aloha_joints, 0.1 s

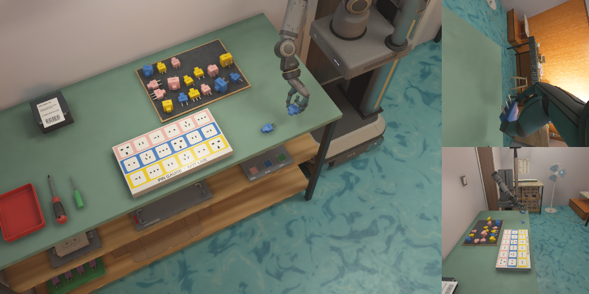R joints 23 41 50 106 25 31 -136, 459 257 69, 43 25 -87, -51 86 0, 22, tips 13 15 105, 13 62 105, 6 38 53. Torso joints 484. Base. Camera 1089 1043 1415, -20 -48 -85, -90 43 -3
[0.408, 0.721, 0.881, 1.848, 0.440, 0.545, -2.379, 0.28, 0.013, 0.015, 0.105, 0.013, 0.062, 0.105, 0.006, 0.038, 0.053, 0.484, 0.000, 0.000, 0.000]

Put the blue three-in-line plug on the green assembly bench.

[0.402, 0.736, 0.881, 1.850, 0.438, 0.530, -2.389, 0.09, 0.014, 0.029, 0.102, 0.015, 0.049, 0.103, 0.006, 0.038, 0.053, 0.484, 0.000, 0.000, 0.000]
